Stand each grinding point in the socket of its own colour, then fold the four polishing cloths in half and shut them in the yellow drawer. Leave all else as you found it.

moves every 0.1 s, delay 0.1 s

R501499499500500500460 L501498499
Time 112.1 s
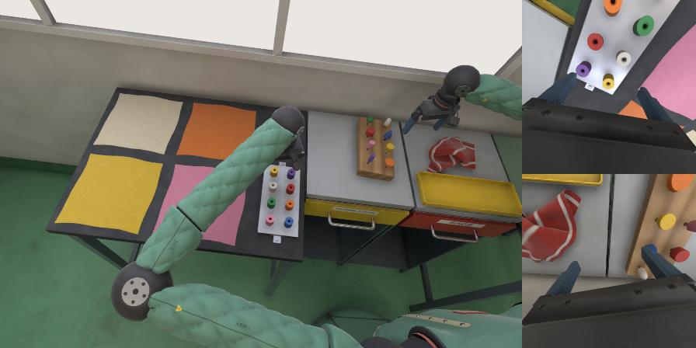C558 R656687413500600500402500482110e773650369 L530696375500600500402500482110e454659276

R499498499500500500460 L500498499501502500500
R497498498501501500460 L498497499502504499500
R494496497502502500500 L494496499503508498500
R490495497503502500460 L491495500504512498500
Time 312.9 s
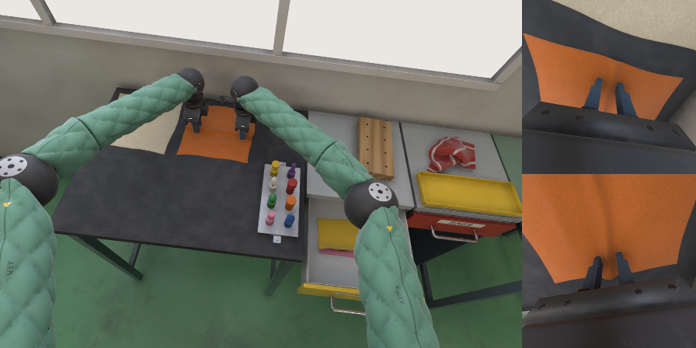C558 R502713421500600500510500599025e575643318 L460713427500600500510500600025e391634322

R501501498500500500493 L501501498499500500494
hold
hold
hold
R501501498500500500494 L500501498500500501493
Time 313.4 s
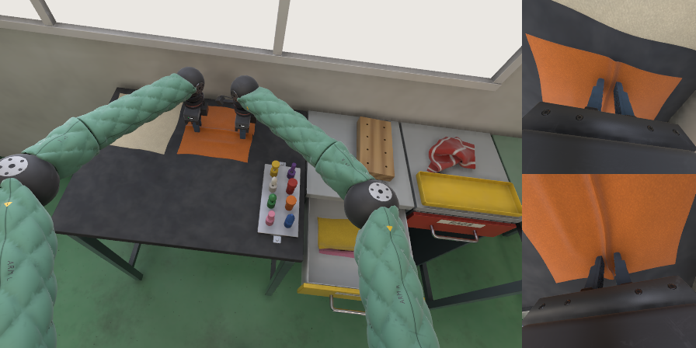C558 R502713421500600500510500599019e575643318 L460713427500600500510500600019e392634322

hold
hold
hold
R501501498500500500493 L501500498500500500494
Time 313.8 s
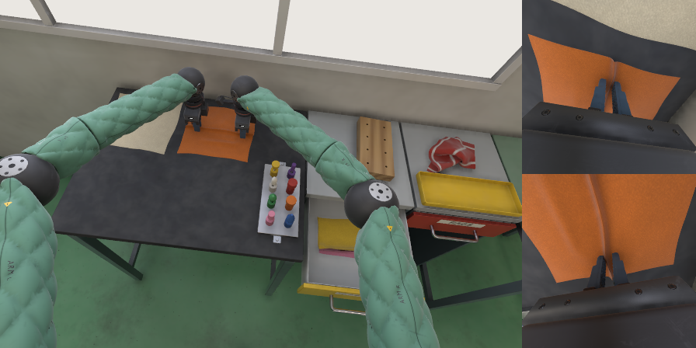C558 R502713421500600500510500599014e575643318 L460713427500600500510500600013e392634322

R501501498500500500493 L501501498500500500494
L501501498500500500495
hold
R501502499500500500495
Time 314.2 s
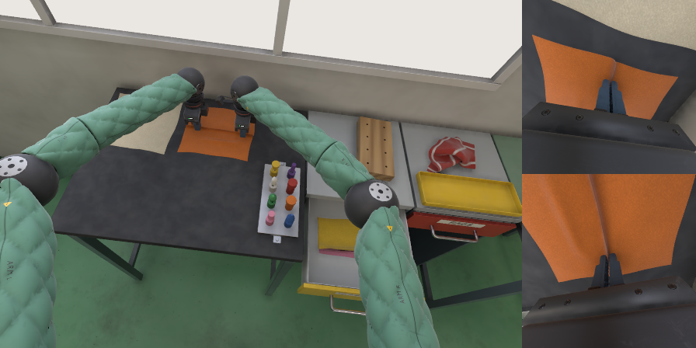C558 R502713421500600500510500599004e576643318 L460713427500600500510500600002e391634322

hold
R501501499
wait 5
R501496499 L500496498
R501490499 L500490498
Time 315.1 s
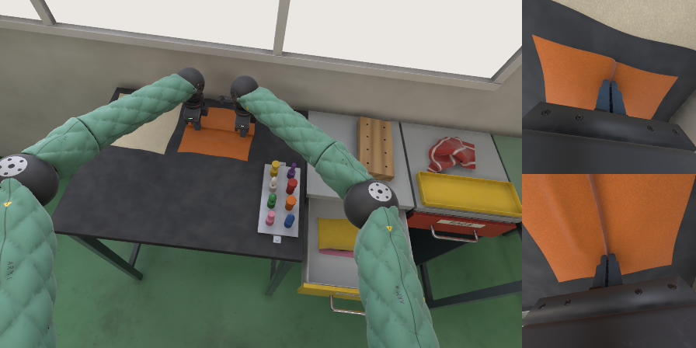C558 R502713421500600500510500599002e575643318 L460713427500600500510500600002e392634322

R501480499 L501479498
R501471498 L501470497
R501466498 L501466497e509490504
R501467498 L501468497e511490505
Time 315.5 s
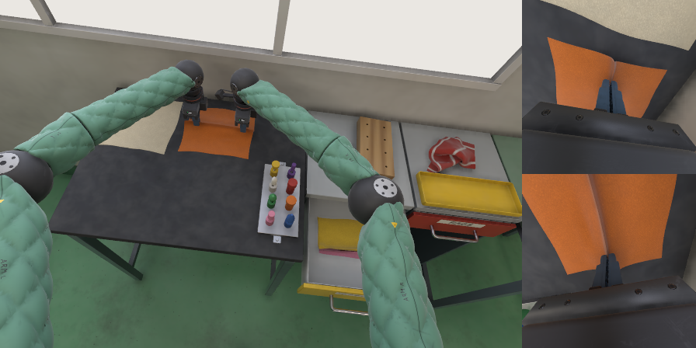C558 R502703422500600500510500599002e577638318 L460703427500600500510500600002e389630321

R501468499 L501467498e511491505
R501469499 L501469498499500500500e511493505
R502468500 L500469499
R502468499500499500500 L501468498
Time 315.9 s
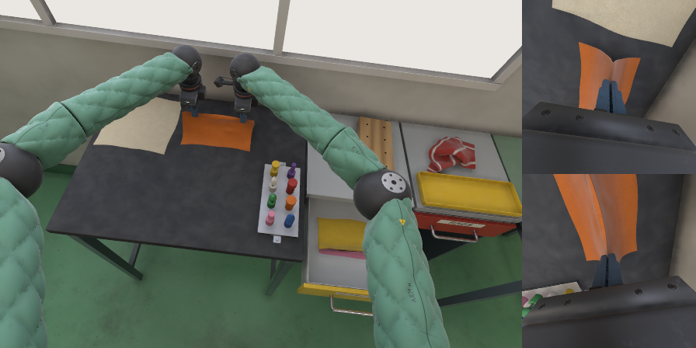C558 R502692422500600500510500599002e578633318 L460692427500600499510501600002e389625321

R502465496 L502464495
R503464491 L503465491
R504464488 L504463488e505487501
R505462486 L505461486
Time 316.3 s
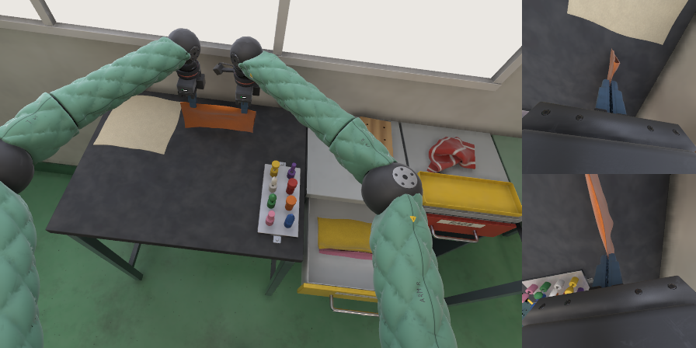C558 R503677420500600500509500600002e582625318 L460677424500600500510500600002e387617320

R505462485 L505462485
R506465485 L505466486
R504470488 L504471489
R503481492 L503480492
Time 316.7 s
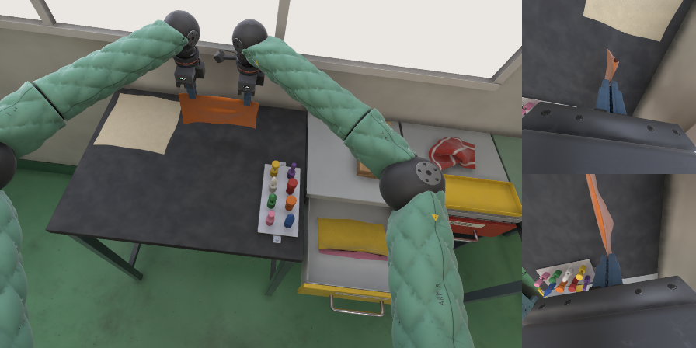C558 R504663414500600500509500600002e587618317 L462663419500600500510500600002e384611318

R502490495 L502489496
L501495498
R501498499
hold
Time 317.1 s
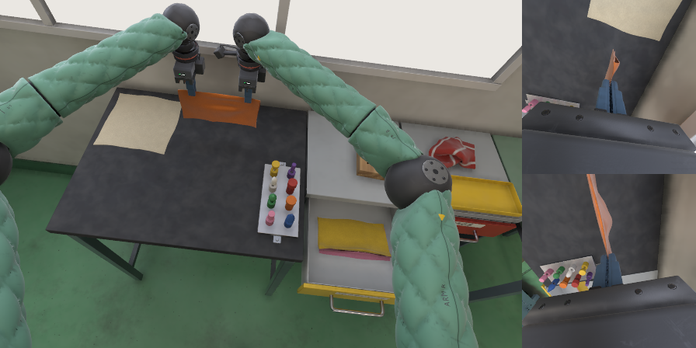C558 R505661414500600500509500600002e588617317 L462661418500600499510501600002e384610318

hold
hold
R501498498
R501498498 L500498498
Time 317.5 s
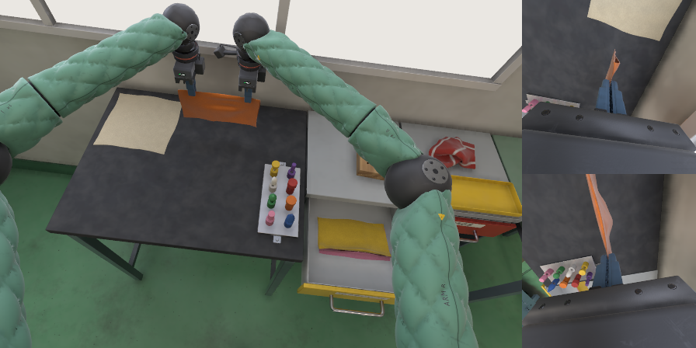C558 R505660413500600500509500600002e588616317 L462660418500600499510501600002e384610318

hold
L500498498
hold
hold
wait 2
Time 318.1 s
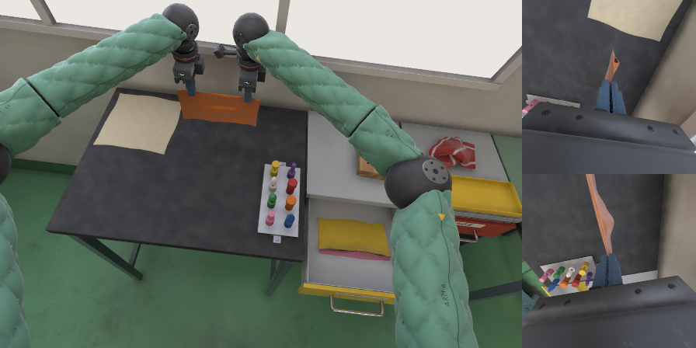C558 R505660413500600500509500600002e588616317 L462660418500600499510501600002e383610318

hold
R507496492 L507496493
R514494486 L514493487e509500504
R524489477 L524488477e509496504
R531487470 L531484471
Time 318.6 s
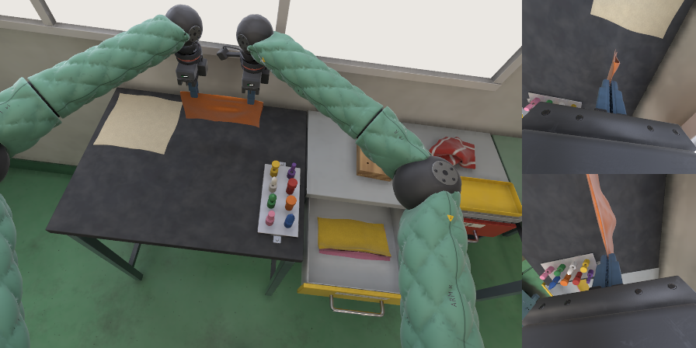C558 R509659409500600501509499600002e596615315 L467658413500600500510500600002e383608317

R535487467 L535485468
R536488467 L536486468501500500500
R537492469 L537491469e515500507
R539495470 L539495470e520498509
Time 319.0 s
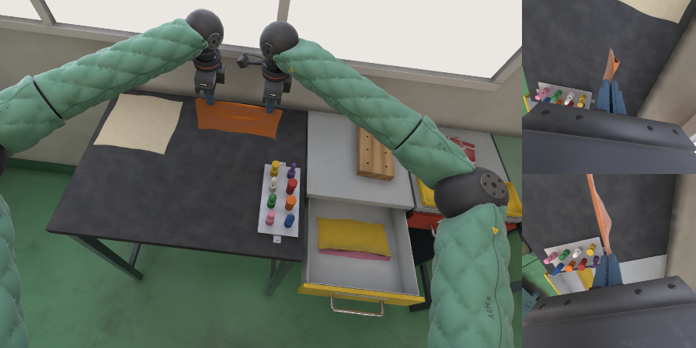C558 R524654396500600501509499600002e615615308 L481653400500600501510499600002e385606318

R541498471 L541498471499500500500e523499510
R541499472 L541499472
R542499471 L541499471
R541498471 L540498471
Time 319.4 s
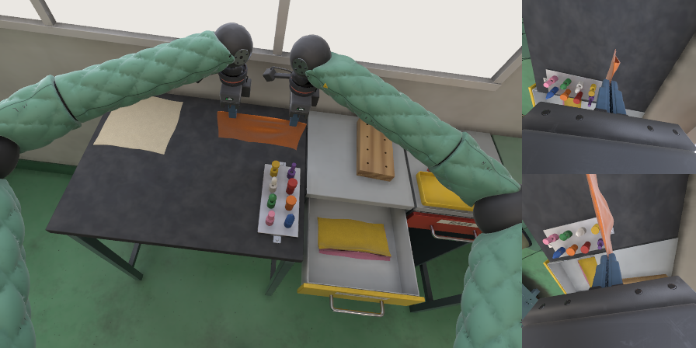C558 R540654384500600501509499600002e634616299 L498653389500600500510500600002e391605320

R541498471 L541498470e528501511
R540499471 L540499471e528500510
R540498471 L540499471e529501510
R541498471 L540499472e530503510
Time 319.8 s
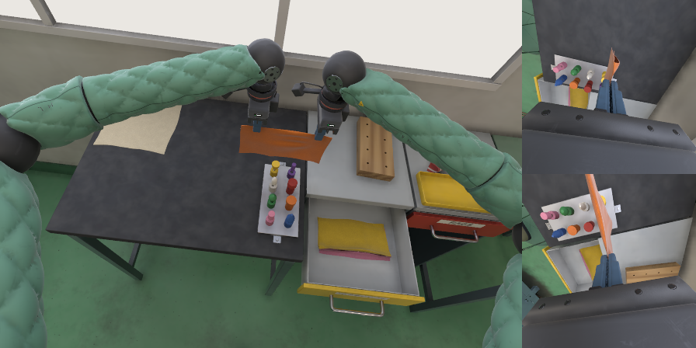C558 R558654372500600501509499600002e650618287 L515654377500600500510500600002e401603323

R539498472 L539498473e532502510
R539499472 L539499472e531503509
R539499472 L539498471e533504509
R539498472 L538498471e534502508
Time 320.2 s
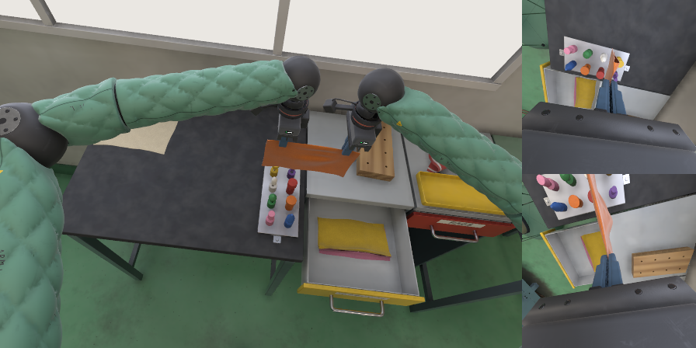C558 R575654361500600501509499600002e664619273 L532654366500600500510500600002e412602327

R538498472 L538499472e534501507
R539498472 L539499472
R540500472 L539499473
R539502475 L539501475
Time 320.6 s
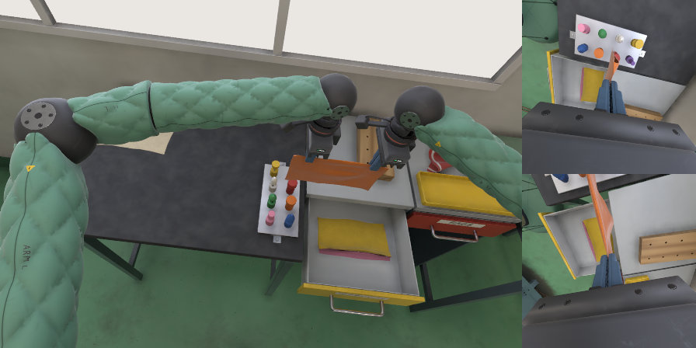C558 R591655350500600500509500600002e676620258 L549654355499600500510500600002e425601329

R540507481 L541507480e543506505
R541512488 L542513487e545508504
R542516492 L541517492
R542518495 L541519495
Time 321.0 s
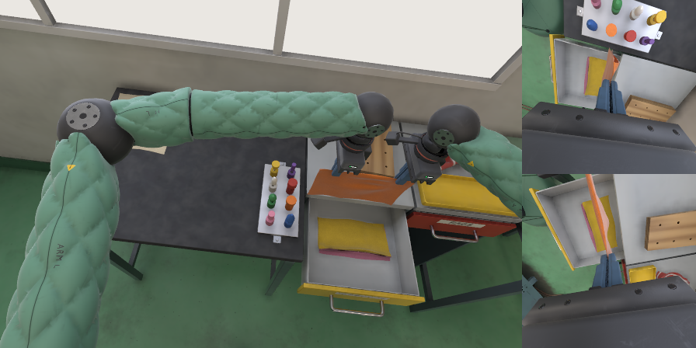C558 R609660344500600500509500600002e684623244 L566659349499600500510500600002e441603330

R542520495 L542520495
R539520496e509506479 L539520495e545514499
R529522497 L529523497
R517526499 L517527499
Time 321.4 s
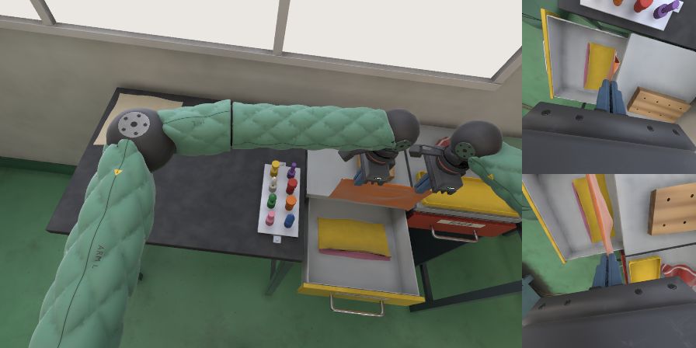C558 R625669343499600500509500600002e689625234 L583668347499600500510500600002e457607330

R507531502 L507531502
R501532504 L501532504
R499533504 L499534503
R499533503 L499533503e509522500
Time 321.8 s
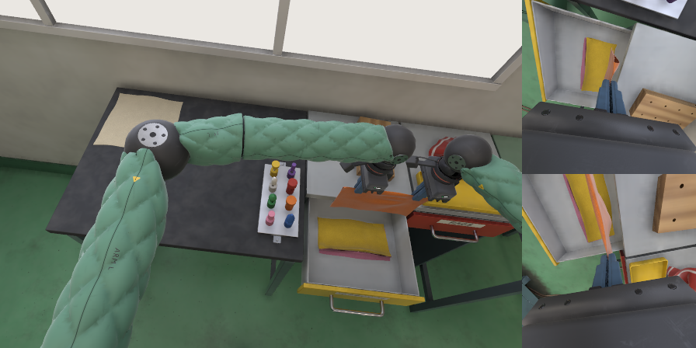C558 R627683344500600500509500600002e689629234 L585682349500600500510500600002e459616331

R499533502 L499533502e511521500
R500532502 L499532503e510521499
R499531502e496513508 L499532502e510523499
R499532502e496516508 L499532502e510526498
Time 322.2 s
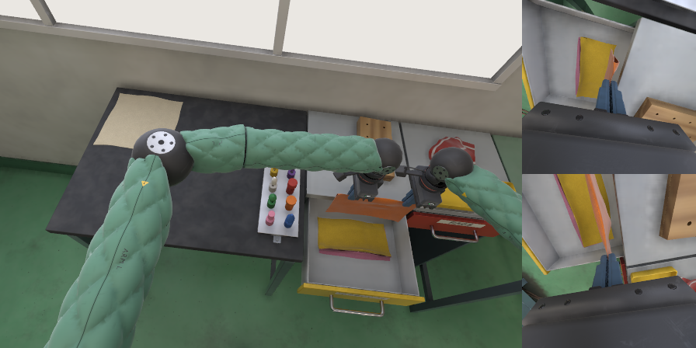C558 R627698345500600500509500600002e688634235 L585697350499600500510500600002e461623331

R499522503e496508509 L499522503e509519497
R499516501 L499516501e508515498
R499507500e497505507 L499507500e509510498
hold
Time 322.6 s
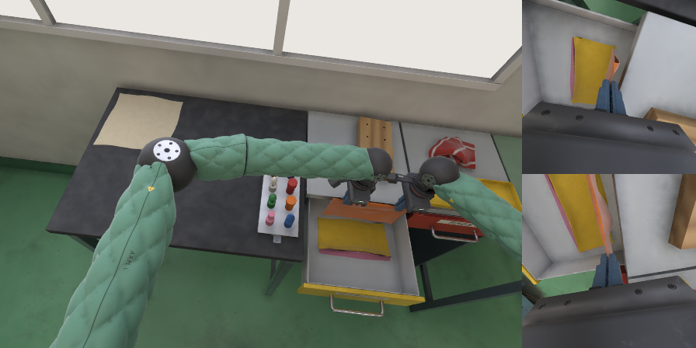C558 R627705347500600500509500600002e687635236 L585704351500600500510500600002e461627330

hold
L499497499
hold
hold
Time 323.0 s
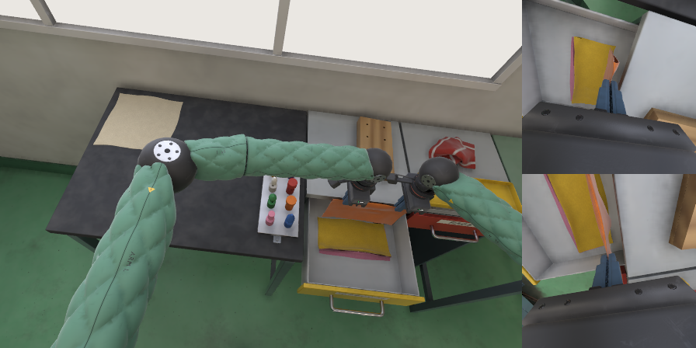C558 R627705347500600500509500600002e687636236 L585705351500600500510500600002e461628330

R498498500 L498498500
R497498501 L497499500
hold
hold
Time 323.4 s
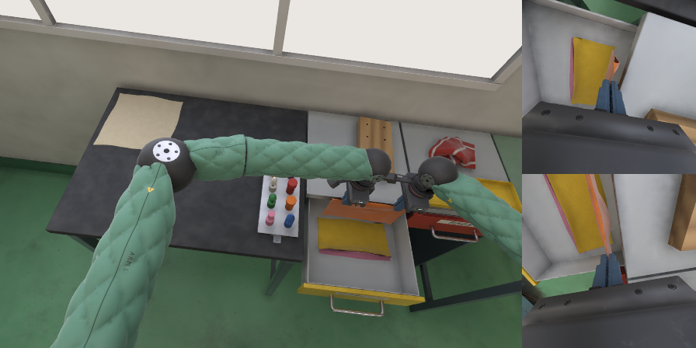C558 R627705347500600500509500600002e687636236 L584705351500600500510500600002e461628331

hold
hold
hold
hold
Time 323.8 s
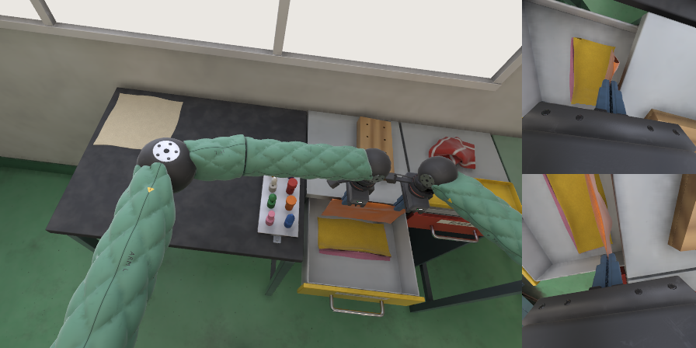C558 R627705347500600500509500600002e687636236 L585705351500600500510500600002e461628331

hold
hold
hold
R499501500 L499501500
R499505500501500500500 L499505500501500500500
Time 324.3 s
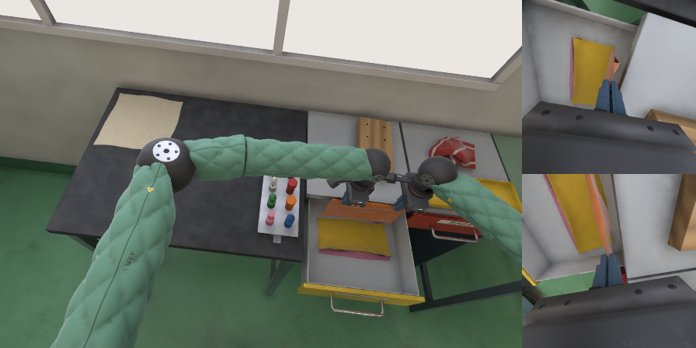C558 R627705347500600500509500600002e687636236 L585705351500600500510500600002e461628331

R499510500 L499510500
R499513500502501500500 L499514500502500500500
R499515501502501500500 L499516501502500499500
R499515500503500499500 L499516500502500499500
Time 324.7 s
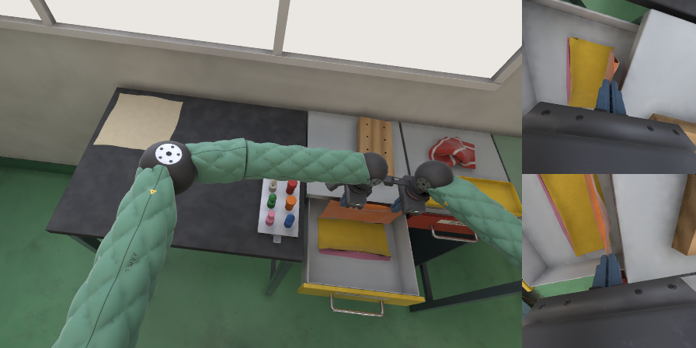C558 R627711348500600502510498599002e687638236 L585711352500600502510498600002e461631330

R499514498504500499500 L498514498503500499500
R499513494504500499500 L498513494505500500500e506506498
R498512491505500500500 L498512491506500500500e508504499
R498511489506500500500 L499511489506500499500e506505499
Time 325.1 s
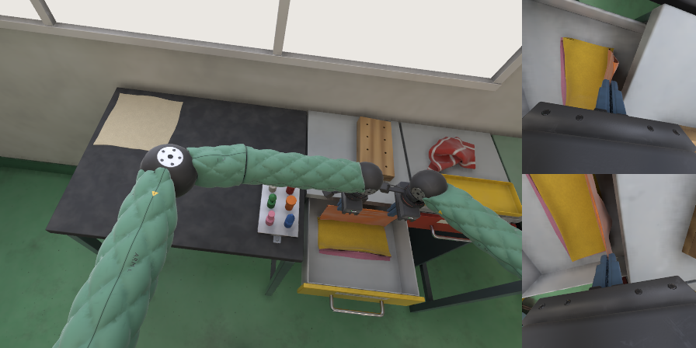C558 R626717346501600508510492599002e688639233 L584717351501600508510492599002e461632330

R499513488506500499500 L498512489506500499500e505508499
R498509489506500499500 L498509489506500499500
R497511488506500499500 L497511487505500500500
R498510487506500500500 L497511487505500500500
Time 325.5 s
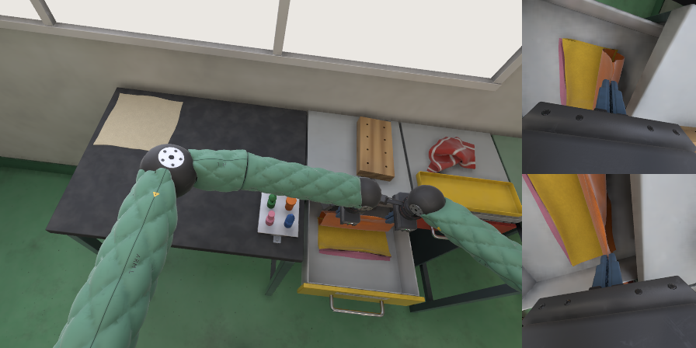C558 R626722342502599515510485598002e690640229 L584722347501599515510485598002e461633330

R498509487505500500500 L498510488505500499500
R498509488505500500500 L498510487506500499500
R498509487505500499500 L498509487506500499500
R498509487506500499500 L498509487505500500500
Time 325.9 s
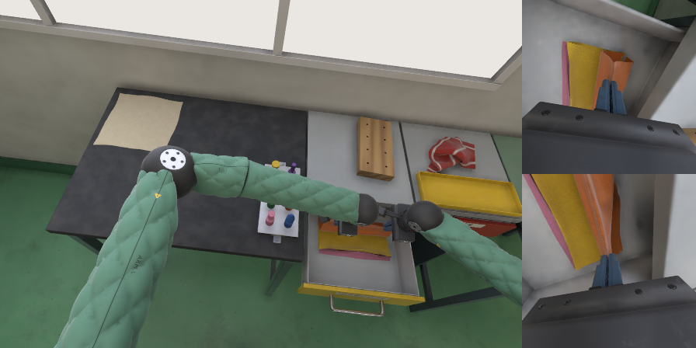C558 R626727337502597523510477597002e691641223 L583727342502597523509477597002e461634330

R498509487506500499500 L498509487505500500500
R498509487505500500500 L498510486506500500500
R497509486505500500500 L497510486506500499500e510506498
R498509487506500499500 L497509487505500499500e509505498
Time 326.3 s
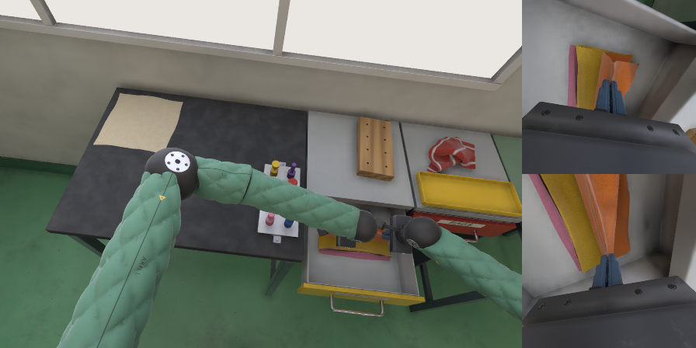C558 R625731332503595530510470595002e693642217 L583731336503595530509470595002e463635330

R498509485506500499500 L497508486505500499500
R498508485505500500500 L498508486505500500500
R497507486504500500500 L498507485505500500500
R498506487504500499500 L498506486504500500500
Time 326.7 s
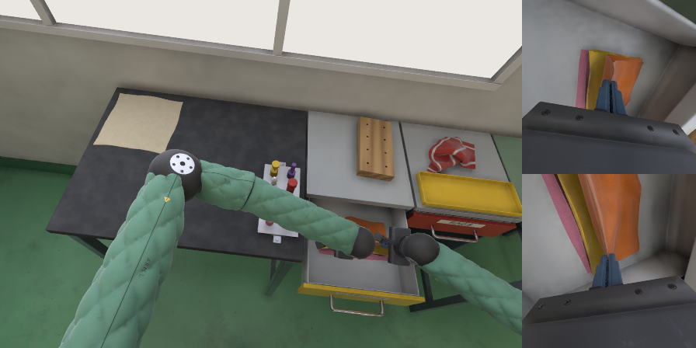C558 R624736326503593538510462592002e694642210 L582736330503593537509462592002e465637329

R498504489503500499500 L498505489503500499500
R498503491502500500500 L498503492502500499500
hold
L499499498
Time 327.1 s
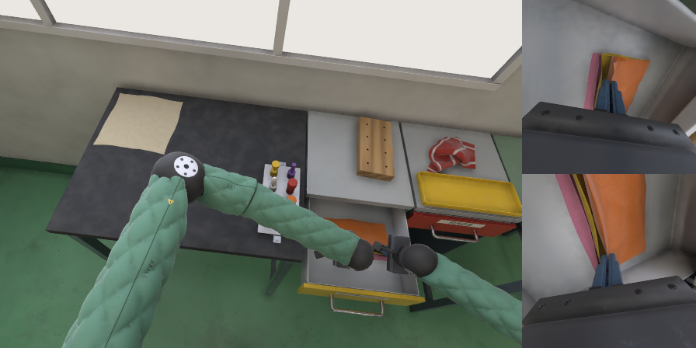C558 R624738323504591540509459591002e695642208 L582738327504591540509460591002e466638329

hold
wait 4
L499497500
hold
hold
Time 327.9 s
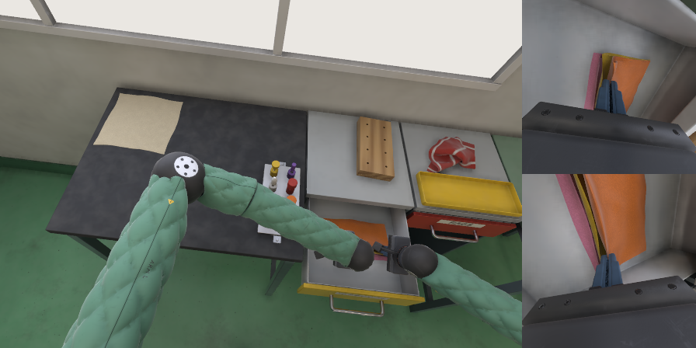C558 R624738323504591540509459591002e695642208 L582738327504591540509460591002e466638329

hold
R499498499501500500518 L500499499501500500518
hold
L499498499
hold
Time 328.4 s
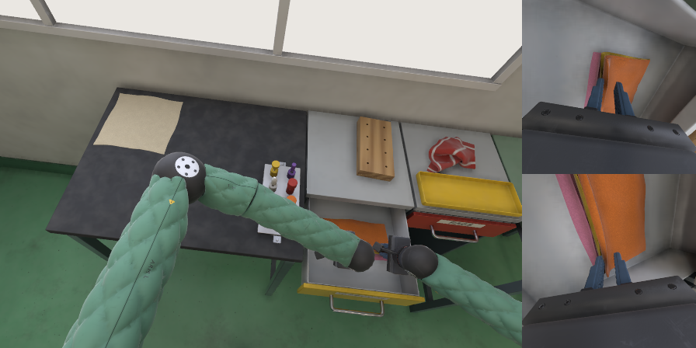C558 R624738323504591541509459591020e695642207 L582738327504591541509459591020e466638329

hold
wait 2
R499497498499500499500 L499497498499500500500
R499495497498500500500 L499495497498500500500
R499492495497500500500 L499492495497500500500
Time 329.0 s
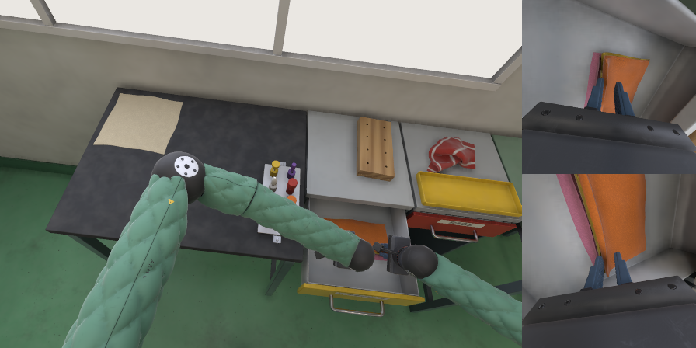C558 R624737322504592540509460591020e695642207 L582737326504592540509460591020e466638329

R499489493496500500500 L499490493496500500500
R498486493495500500500 L499486493495500501500e502497500
R498482494493500501500 L498482494493500501500e499494501
R499479495490500501500 L499478494490500501500
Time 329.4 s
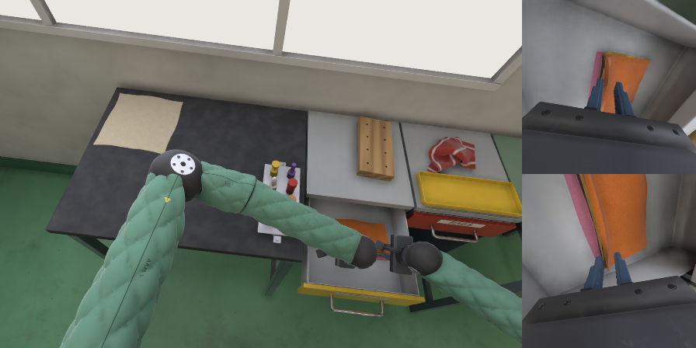C558 R624732320503594533510467594020e695640207 L582732324503594533509467594020e464635330

R499476496488500501500 L499476495489500501500
R498472499488500501500e498493515 L499472499489500501500
R499469501489500501500 L499470502489500501500
R500468503490500501500 L499468504489500501500
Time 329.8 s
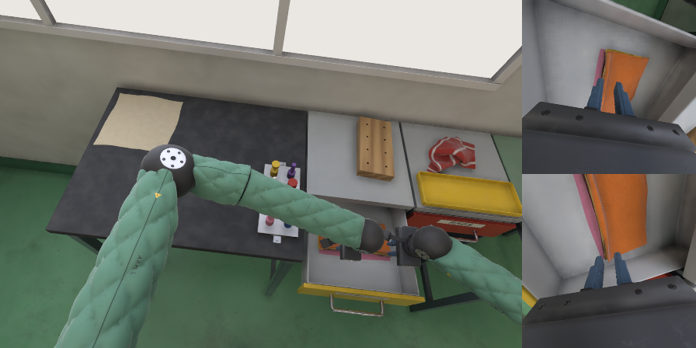C558 R624722319502598517510482598020e695637210 L582721324501598518509482598020e460632330

R500468504490500501500 L500468504490500501500
R499474504492500500500 L500475503493500500500
R499481503495500500500 L500482502495500500500e501496500
R499490501 L499490501e504499500
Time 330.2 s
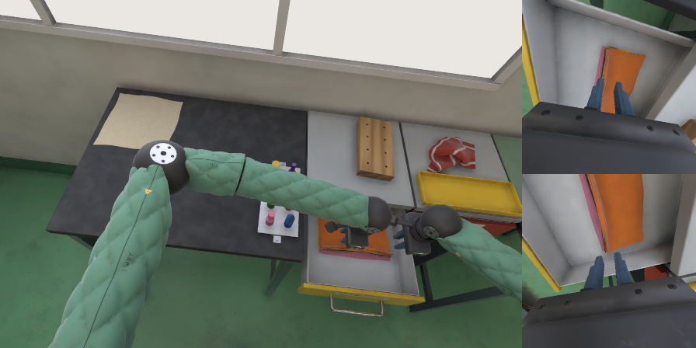C558 R624712321501600507510493599020e694636214 L582712325501600507510493599020e458630331

R499495499499500500500e499500506 Le505502499
hold
hold
hold
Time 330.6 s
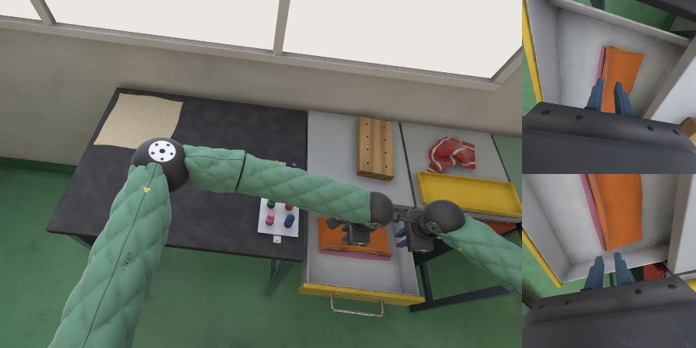C558 R624711321500600505510495599020e694635215 L582711326500600506510494599020e458629331

hold
R499490500500500500518 L498490500499500500518
R498480500499500500500 L498480500
R497466501498500500500 L497466501498500500500
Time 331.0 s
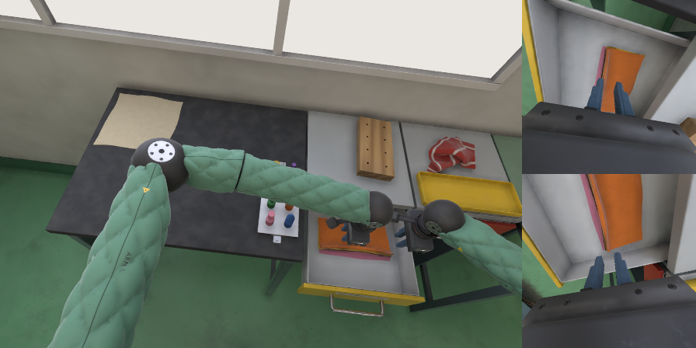C558 R624708322500600505510495599035e694635215 L582707326500600505510495599026e457627331

R496456502497500500500e499498507 L496457501497500500500e499483500
R493453503497500500500e497490514 L492453503497500500500
R488456505497500500500 L487456505497500500500
R477463509 L476464509
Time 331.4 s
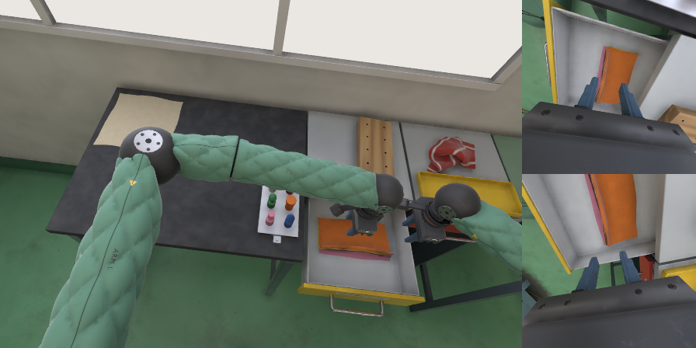C558 R621690323500600501510499599038e693630219 L579690327500600501510499600038e453619331

R467471512 L466471513e471489501
R459477514 L459478514e466489500
R457478515 L457479515e465491499
R457481515 L457482515e465495498
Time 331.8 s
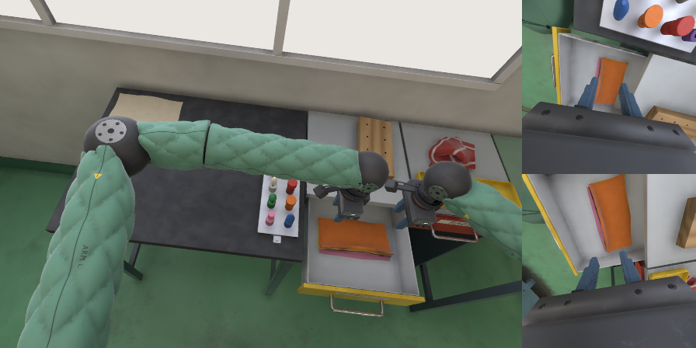C558 R606680329500600500510500599038e689629234 L564680333501600500510500600038e437613331

R456482517 L456482517e464495497
R456488520 L456488519
R456493522 L456493522
R456497523 L456498524
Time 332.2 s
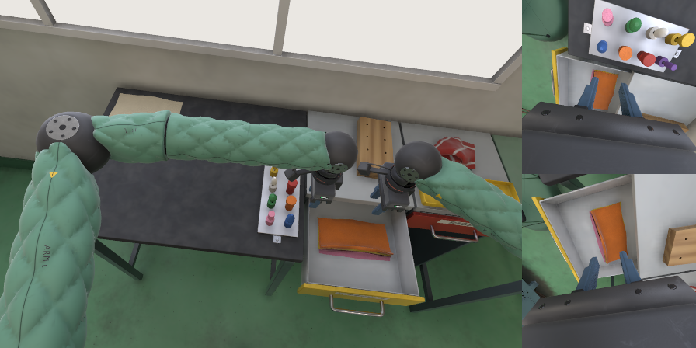C558 R589675337500600500510500599038e680628251 L546675342501600500510500600038e420611329

R456498524 L456499525e469505494
R456499525500500500500 L456499525e470502493
R455498525 L456498524
R456498524 L457498523
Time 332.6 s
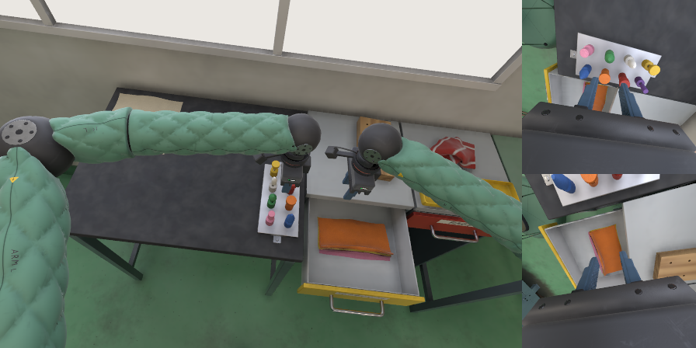C558 R571675348500600500510500599038e668629269 L528675353500600500510500600038e404611326

R456498524 L456498524
R456499525 L456498525e474504491
R456499524 L456499525e476504491
R457499524 L457498524e478503491
